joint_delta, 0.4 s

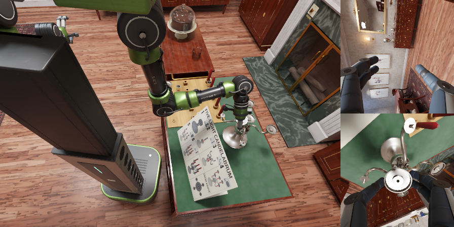R joints 75 2 106 -34 -101 -67, 146 -673 1045, 14 -37 -92, 97 -12 20, 49, tips 0 -32 145, 12 34 146, -12 33 147. L joints 14 -19 140 0 -81 0, 501 326 1233, 95 24 -18, -17 -4 -98, 80, tips 0 49 146, 12 -48 147, -12 -48 147. Torso joints 824. Base. Camera -347 -345 1817, 53 5 -85, 12 -99 2

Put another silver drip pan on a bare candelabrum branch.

R600622343461559246485t500520495i500483496m500483496 L500500500500500501501t500500500i500500500m500500500 B500500500
